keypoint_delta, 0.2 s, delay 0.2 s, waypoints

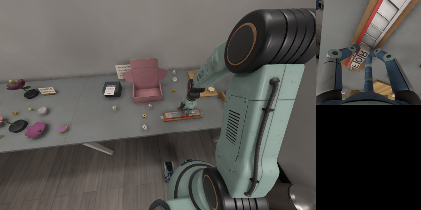R 201 656 372, 1 100 -2, -13 2 99, 17, tips 0 -33 148, 7 5 146, -7 5 146. Base. Head -6 57. Camera 700, 0 84 54, 100 0 0

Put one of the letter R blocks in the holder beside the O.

R500500500502500488499501513t500489500i504502500m496502500 B500500500
